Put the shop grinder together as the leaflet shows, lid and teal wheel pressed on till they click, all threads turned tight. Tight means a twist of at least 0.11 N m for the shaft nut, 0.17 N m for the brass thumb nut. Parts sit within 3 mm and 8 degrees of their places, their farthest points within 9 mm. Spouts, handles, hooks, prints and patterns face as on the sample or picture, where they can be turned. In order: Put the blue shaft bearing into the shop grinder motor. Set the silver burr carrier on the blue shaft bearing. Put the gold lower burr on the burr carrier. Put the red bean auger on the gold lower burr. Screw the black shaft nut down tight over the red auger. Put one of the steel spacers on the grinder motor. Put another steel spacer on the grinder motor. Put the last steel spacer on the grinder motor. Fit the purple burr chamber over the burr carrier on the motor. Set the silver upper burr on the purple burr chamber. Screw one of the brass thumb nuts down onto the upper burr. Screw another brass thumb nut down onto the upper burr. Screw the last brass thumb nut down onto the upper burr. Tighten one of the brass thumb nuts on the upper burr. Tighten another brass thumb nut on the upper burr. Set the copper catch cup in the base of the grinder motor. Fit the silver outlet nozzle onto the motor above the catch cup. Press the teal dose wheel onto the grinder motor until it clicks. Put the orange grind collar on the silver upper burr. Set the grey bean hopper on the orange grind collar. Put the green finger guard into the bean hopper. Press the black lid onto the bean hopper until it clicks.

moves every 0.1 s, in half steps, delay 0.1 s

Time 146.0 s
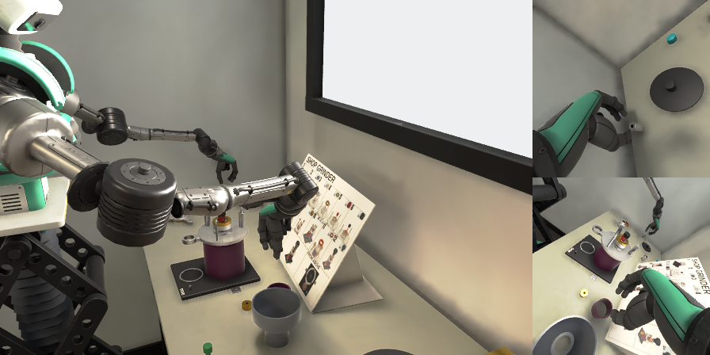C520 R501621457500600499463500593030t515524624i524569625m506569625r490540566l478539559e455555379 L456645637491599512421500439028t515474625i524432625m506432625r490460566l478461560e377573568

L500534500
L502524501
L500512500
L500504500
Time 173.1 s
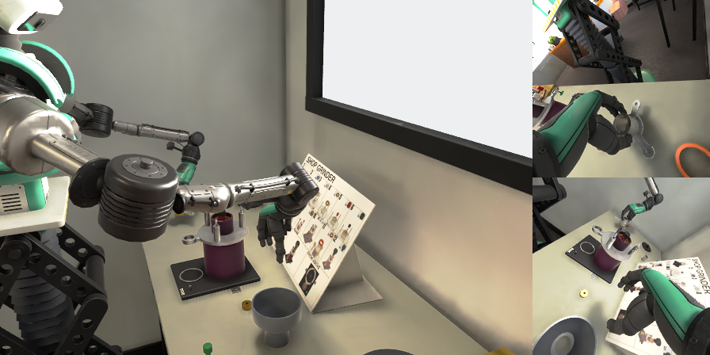C520 R501621457499600499463500593064t515507624i524586626m506586625r490540566l479539559e456554380 L422641582500600500541500591036t515479624i524428626m506428625r490459557l479459552e362568575

L547434414497470500500r500498499
L549434413497468500500
L549434413500466500500
L549434413500468500500
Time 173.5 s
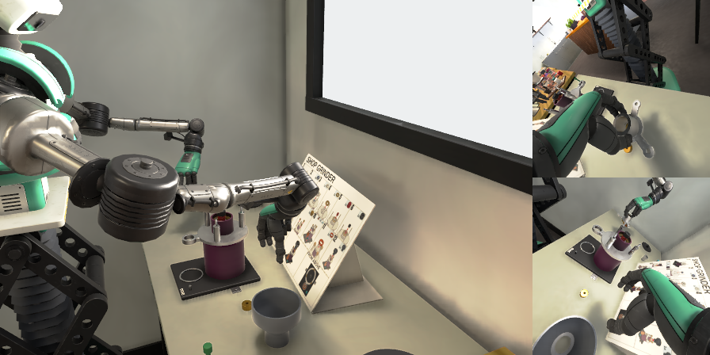C520 R501621457499600499463500593064t515507624i524586626m506586625r490540566l479539559e456554380 L431628566500600500522500598036t515479624i524428626m506428625r490457556l478459551e360568576

L550432414498468499500
L549434413498468499500
L547434414500468500500
L547434414499468502500e531502492
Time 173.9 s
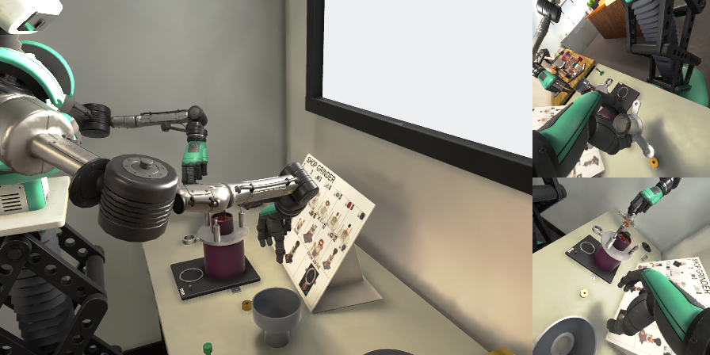C520 R501621457499600499463500593064t515507624i524586626m506586625r490540566l479539559e456554380 L441615548500600501499499600036t515479624i524428626m506428625r490457556l478459551e362569575

L550434414498466499500e536500492
L550440411498466499500
L551458407498466499500
L555474402500464500500
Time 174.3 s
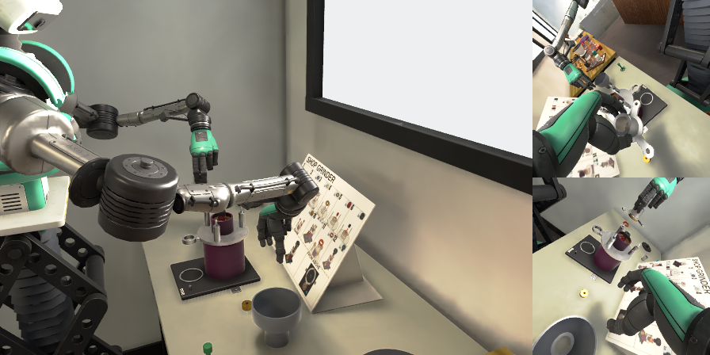C520 R501621457499600499463500593064t515507624i524586626m506586625r490540566l479539559e456554380 L451602530500600501476499597036t515479624i524428626m506428625r490457556l478459551e370570573

L553490401500464500500
L552496405500464500500
L545506420498470499500
L535514438498476499500
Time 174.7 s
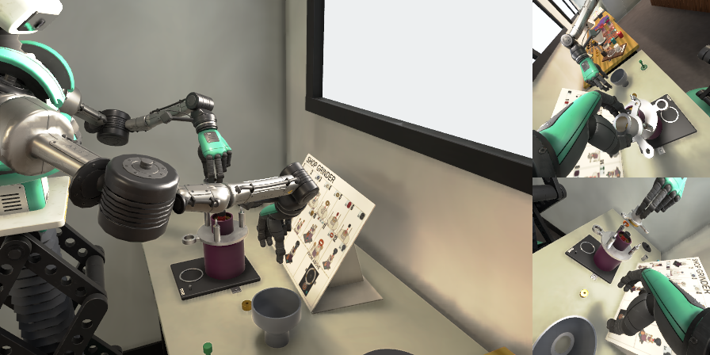C520 R501621457499600499463500593064t515507624i524586626m506586625r490540566l479539559e456554380 L462599511499600501453499588036t515479624i524428626m506428625r490457556l478459551e381574566

L520522464498484499500
L510522482
L504516495501498498500
hold
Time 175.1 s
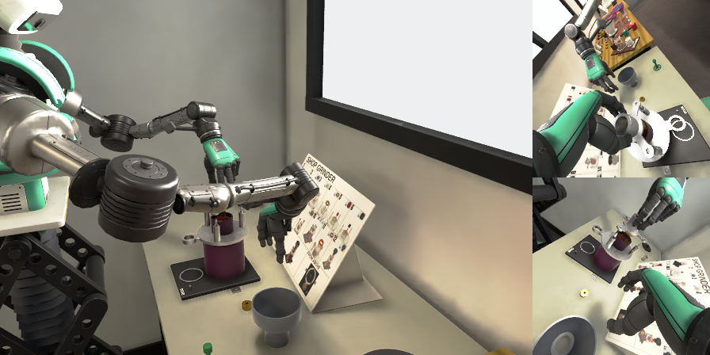C520 R501621457499600499463500593064t515507624i524586626m506586625r490540566l479539559e456554380 L468603502500600500443500582036t515479624i524428626m506428625r490457556l478459551e385576560

hold
hold
hold
L498500499
L500506500
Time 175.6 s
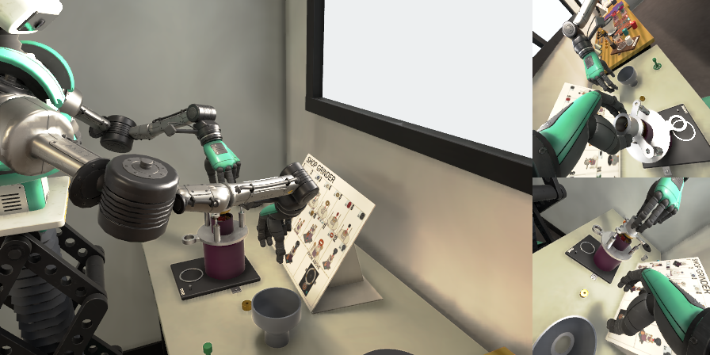C520 R501621457499600499463500593064t515507624i524586626m506586625r490540566l479539559e456554380 L468604501500600500443500582036t515479624i524428626m506428625r490457556l478459551e385577560

L499510502
L499510502
L500510500
L500510500
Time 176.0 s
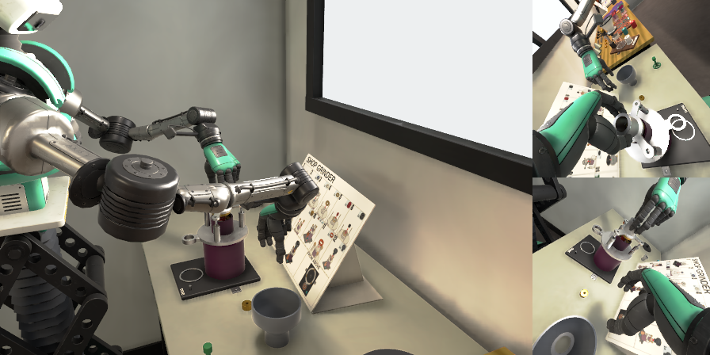C520 R501621457499600499463500593064t515507624i524586626m506586625r490540566l479539559e456554380 L468606502500600500443500582036t515479624i524428626m506428625r490457556l478459551e384577560

L500510500
L500510500
L500510500
L498510499
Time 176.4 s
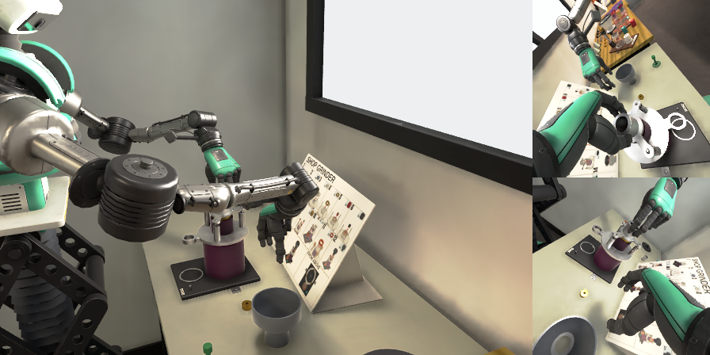C520 R501621457499600499463500593064t515507624i524586626m506586625r490540566l479539559e456554380 L468608502500600500443500582036t515479624i524428626m506428625r490457556l478459551e384578560

L498510499
L500510500
L500510500
hold
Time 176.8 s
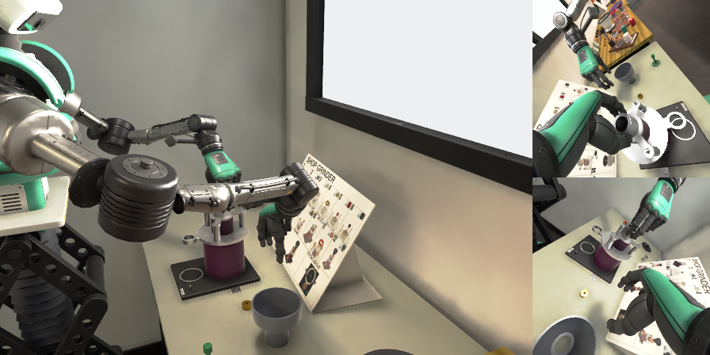C520 R501621457499600499463500593064t515507624i524586626m506586625r490540566l479539559e456554380 L468611502500600500443500582036t515479624i524428626m506428625r490457556l478459551e383579559

L500498500
hold
hold
hold
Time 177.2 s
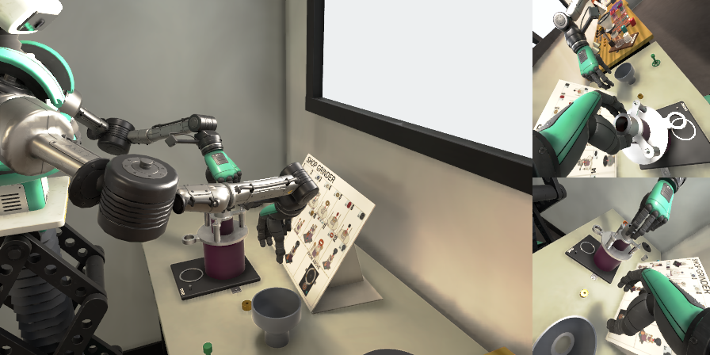C520 R501621457499600499463500593064t515507624i524586626m506586625r490540566l479539559e456554380 L468610502500600500443500582036t515479624i524428626m506428625r490457556l478459551e383579559

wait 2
R494498500t500502500i500499500m500498500 L497498500500498500500t500481495i498510497m500509497
R487498502t500508500i500493500m500493500 L497500500t500492499i499504499m500504499
R479516503t500513500i500489500m500488500 Lt500501500i500499500m500499500
R470540504t500512500i500489500m500488500 Lm500499500
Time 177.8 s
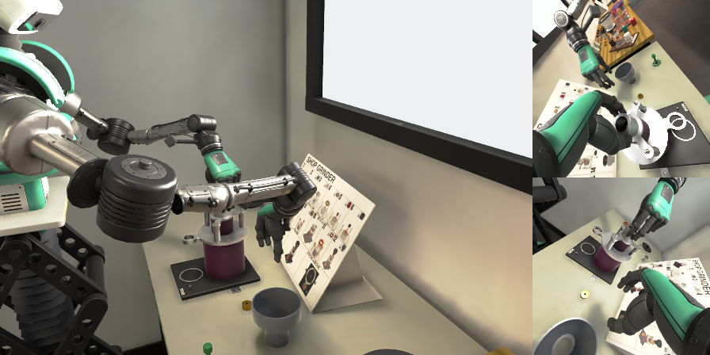C520 R499621458499600499463500593055t515511624i524582626m506582625r490540566l479539559e456554379 L468610501500600500442500581037t514480624i524428625m506428625r490457556l478459551e383579559

R461566506t500503500i500499500m500498500 L500498500t501501500i500498500m500498500
R455580509t500507499i499497499m500497499r500500498l500500499 L500496500t501502500i500498500m500498500
R454584508t500501500i500497500m500498500r500500501l500500501 L499482502t500504500i500495500m500496500
R458578506i500496500m500497500r501500500l500500501 L499466504500498500500t500503500i500496500r500501502l501502502
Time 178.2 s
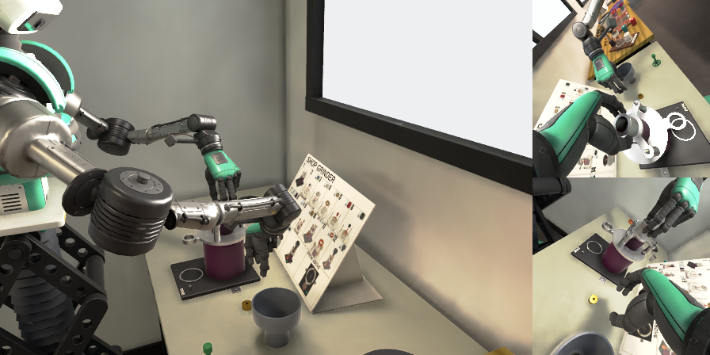C520 R491635459499600499463500593039t515521624i524575625m506574625r490540565l479539559e453558378 L468610502500600500442500581042t515482624i524425625m506425625r490457556l478459551e383579559

R468566504t501506499i500495499m500495499r500500499l500500499e492522506 L498458517500496500500r500502506l500502505
R476556503t500501500i500499500m500499500r500501500l501500500e495516509 L497462534500494500500r500502505l500501504
R485540503t500499500m500501500r500500501 L493476560500492500500t501500500r500502504l500501503
R489526504r500500501l500500501 L492494583500488500500r500502503l500499503
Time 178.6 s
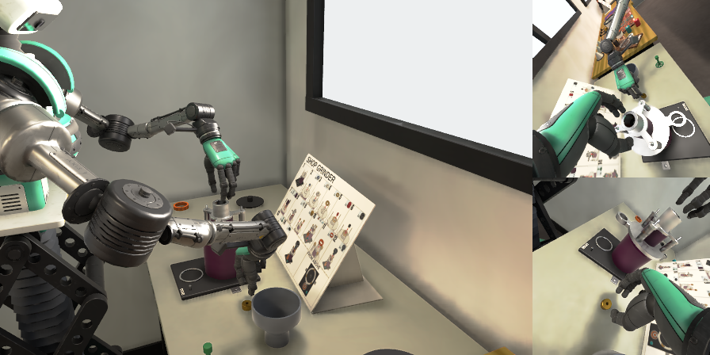C520 R485648460499600499463500593032t515524624i524571625m506571625r490540565l479539559e451563380 L467602506501600500439500579048t514485624i524422625m506422625r490459561l478461555e383576562

R496514502i500501500 L489510599499486502500i500501500r500501503
L488516606499484502500l500499503
R500500500 L487520607500484500500r500500502
L488522606500484500500r500500502
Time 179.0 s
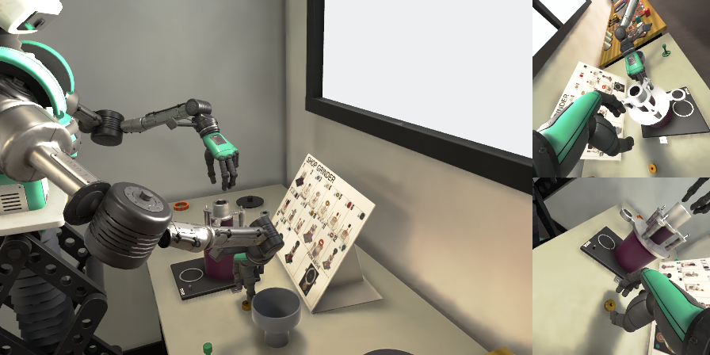C520 R484651460499600499463500593036t515521624i524572625m506573625r490540566l478539560e451565381 L465604526500600500432500573047t515485624i524422625m506422625r490460564l478460558e374574569

L489522602500484500500l501501501
L490522597502484501500r500499501
L492520583502486501500
L494520566500490500500
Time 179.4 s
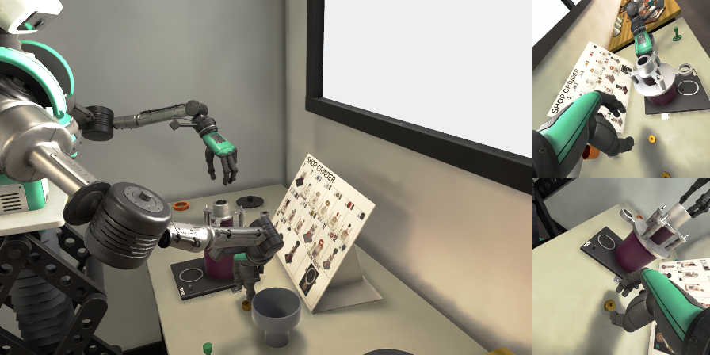C520 R484651460499600499463500593036t515521624i524572625m506573625r490540566l478539560e451565381 L463609547500600500424500565047t515485624i524422625m506422625r490460566l479461560e365571573

L493518544500494500500
L495514527500496500500
L500506513
L500504506
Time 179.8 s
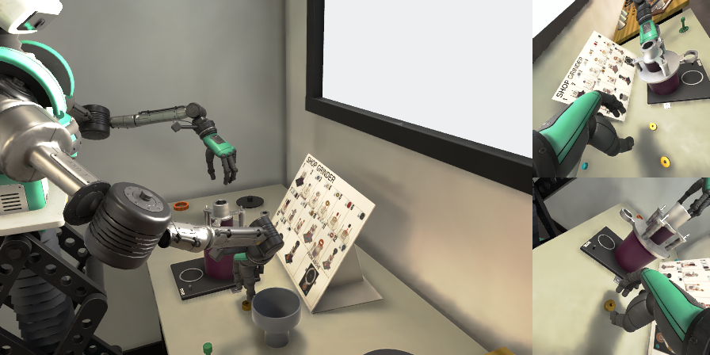C520 R484651460499600499463500593036t515521624i524572625m506573625r490540566l478539560e451565381 L462612555500600499421500561047t515485624i524422625m506422625r490460566l479461560e362570574

hold
hold
hold
R500512500
R498524499
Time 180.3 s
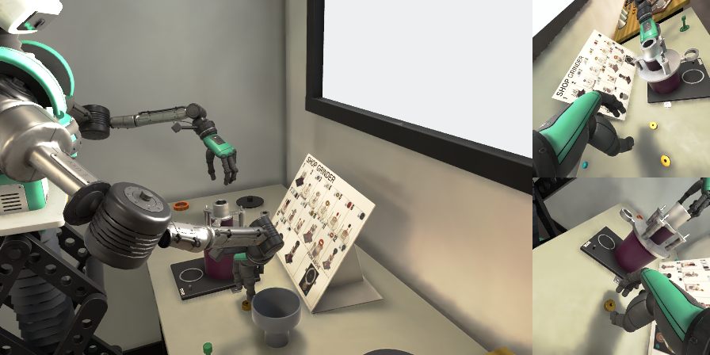C520 R484651460499600499463500593036t515521624i524572625m506573625r490540566l478539560e451565381 L462612556500600500421500561047t515485624i524422625m506422625r490460566l479461560e361570574

R498534499
R500536500
R502532501
R500522500
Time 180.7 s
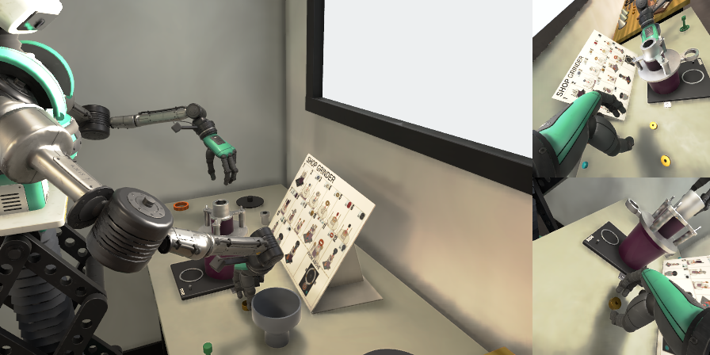C520 R484658460499600499463500593036t515521624i524572625m506573625r490540566l478539560e450568383 L462612556500600500421500561047t515485624i524422625m506422625r490460566l479461560e361570574

R500510500
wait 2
Rt500502500i500498500m500498500
Rt500504500i500495500m500495500
hold
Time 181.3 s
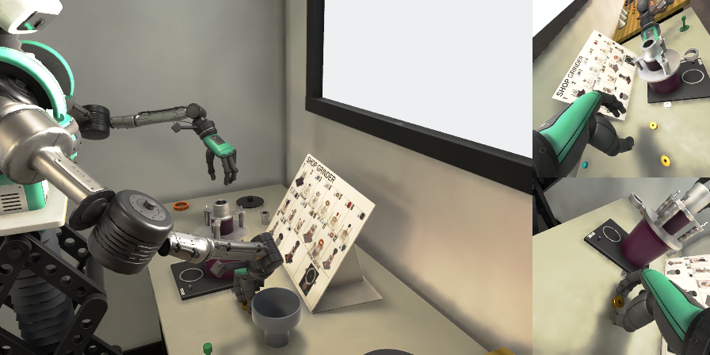C520 R484660460499600499463500593036t515521624i524572625m506572625r490540566l478539560e450569385 L462612556500600500421500561047t515485624i524422625m506422625r490460566l479461560e361570574

Rt500504500i500495500m500495500
Rt500503500i500495500m500495500
Rt500503500i500495500
Rt500503500i500495500m500495500
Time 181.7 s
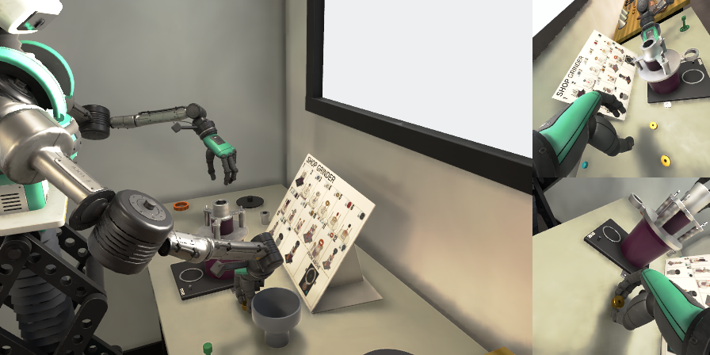C520 R484660460499600499463500593025t515526624i524566625m506566625r490540566l478539560e450569385 L462612556500600500421500561047t515485624i524422625m506422625r490460566l479461560e361570574

Rt500503500i500495500m500495500
Rt500499500i500499500m500495500
Rt500503499i499499499m500500499
Rt500509498i499497499m500499499r500500498l501500498
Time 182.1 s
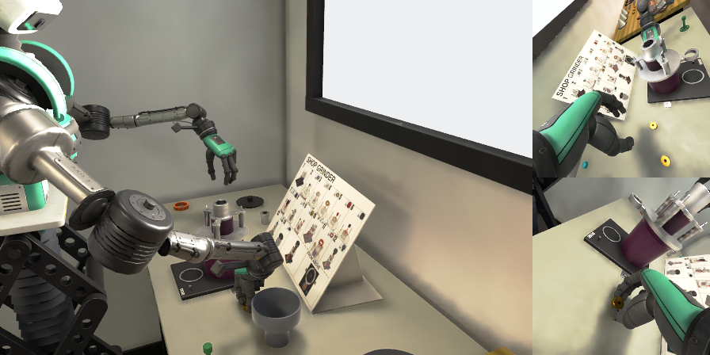C520 R484660460499600499463500593020t515526624i524562626m506562626r490540566l478539560e450569385 L462612556500600500421500561047t515485624i524422625m506422625r490460566l479461560e361570574

Rt501511497m500499498r500500497
Rt501509498i500496499m500497499r500500497l501500497
Rt501509498i499494498m500495498r500500497
Rr500500497l501500497
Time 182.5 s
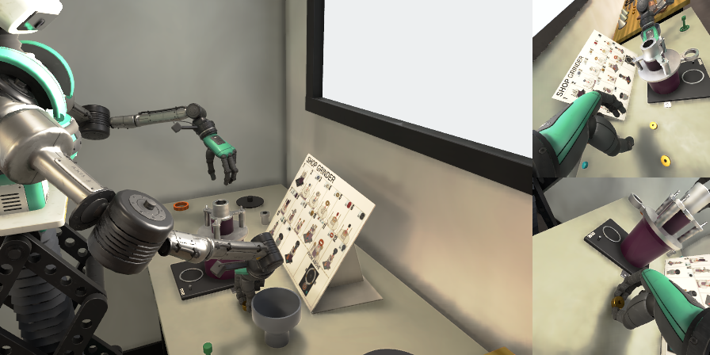C520 R484660460499600499463500593019t515529624i524562626m506563625r490540564l479539558e450569385 L462612556500600500421500561047t515485624i524422625m506422625r490460566l479461560e361570574

Rr500500497
Rr500500497l500500498
R499496502r500500497l500500498
R499480504500498500500
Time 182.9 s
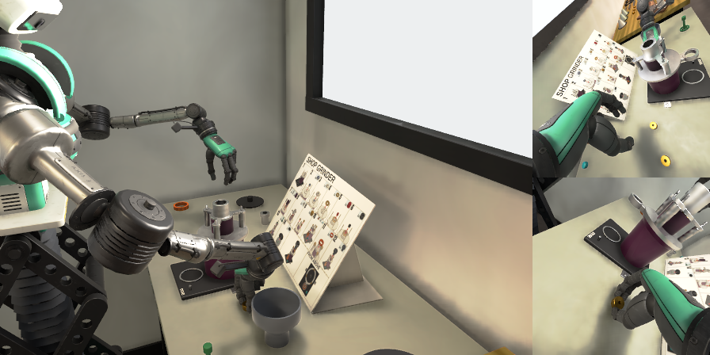C520 R484660460499600499463500593018t515528624i523561625m506562625r490540560l479539555e450569385 L462612556500600500421500561047t515485624i524422625m506422625r490460566l479461560e361570574

R499458507500496500500r500501498l500501498
R499432523500490500500
R496412541500482500500e523468507
R496400554500476500500t500510498r499501499l500501499e530466520
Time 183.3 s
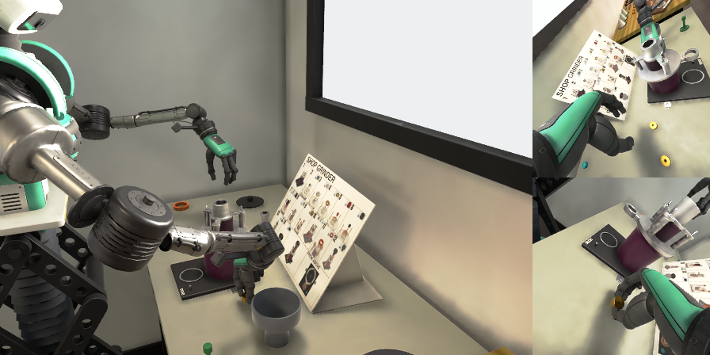C520 R484653462499600499460500592018t515528624i523561625m506562625r490541558l479540552e451567383 L462612556500600500421500561047t515485624i524422625m506422625r490460566l479461560e362570574

R495400559500474500500t500511497e531468529
R495402561500472500500r500501499l500501499
R493400563500472500500r500501499l500501499
R493400563499472502500
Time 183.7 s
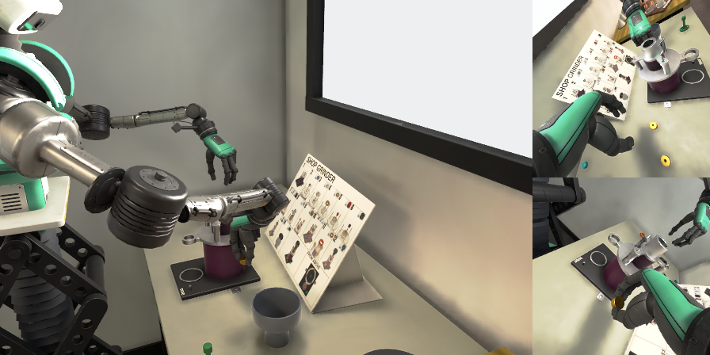C520 R483632474500600500444500583018t515529624i523561625m506562625r490541557l478541552e457560388 L462612556500600500421500561047t515485624i524422625m506422625r490460566l479461560e362570574

R494402566499470502500
R494408571500468500500
R493418576500466500500e524466589
R492442577500466500500e516468598
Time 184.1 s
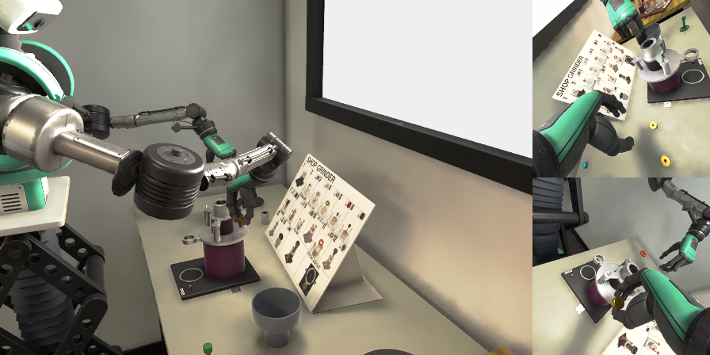C520 R482613487500600499428500569018t515529624i523561625m506562625r490542556l478542551e462555401 L462612556500600500421500561047t515485624i524422625m506422625r490460566l479461560e362570574

R493466576500466500500
R493496563500472500500
R496518547500480500500
R499528526500488500500
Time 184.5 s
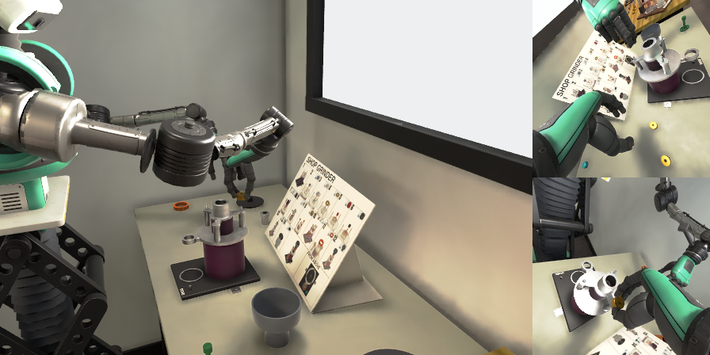C520 R480605502499600499414500551018t515529624i523561625m506562625r490542556l478542551e464550421 L462612556500600500421500561047t515485624i524422625m506422625r490460566l479461560e361570574

R499528510500494500500
R500518503
R500508500
hold
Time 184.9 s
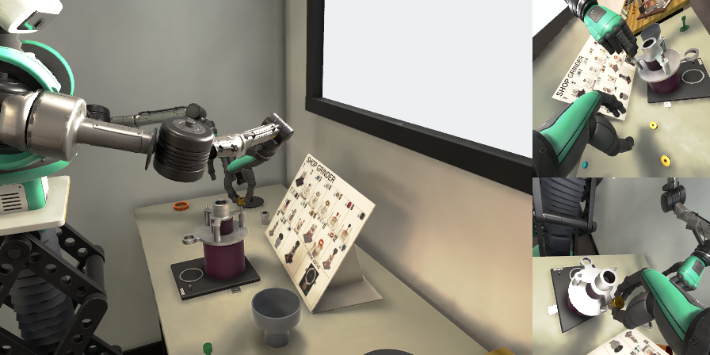C520 R480610506499600499411500546018t515529624i523561625m506562625r490542556l478542551e462552428 L462612556500600500421500561047t515485624i524422625m506422625r490460566l479461560e361570574

hold
hold
R498502499501500498500
R498506499
R497508497
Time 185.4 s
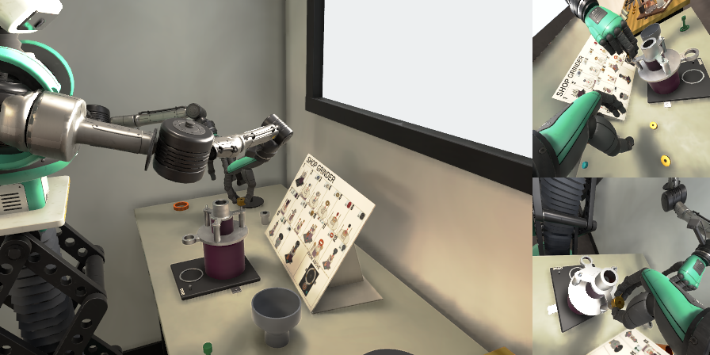C520 R480611506500600500411500546018t515529624i523561625m506562625r490542556l478542551e462552428 L462612556500600500421500561047t515485624i524422625m506422625r490460566l479461560e361570574

R498510499502500501500
R498510499
R500510500
R500510500
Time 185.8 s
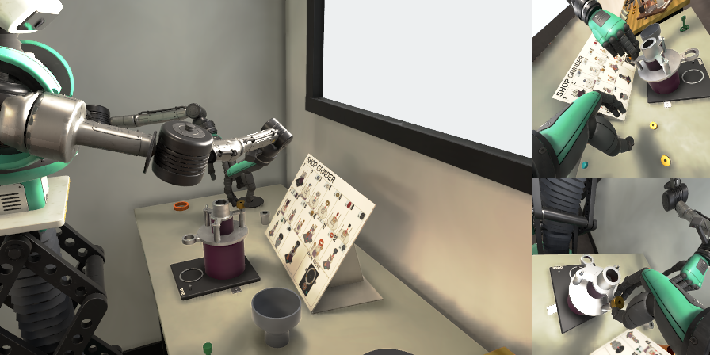C520 R480613506499600500411499546018t515529624i523561625m506562625r490542556l478542551e462553427 L462612556500600500421500561047t515485624i524422625m506422625r490460566l479461560e361570574

R500512500
R500512500t502510498m499495498r500501500
R500508500
R500500500
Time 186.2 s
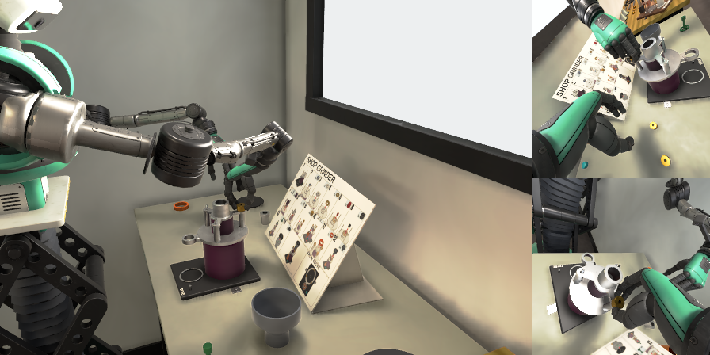C520 R480615506499600500411499546018t515529624i523561625m506562625r490542556l478542551e461554428 L462612556500600500421500561047t515485624i524422625m506422625r490460566l479461560e361570574

hold
hold
R500500500
hold
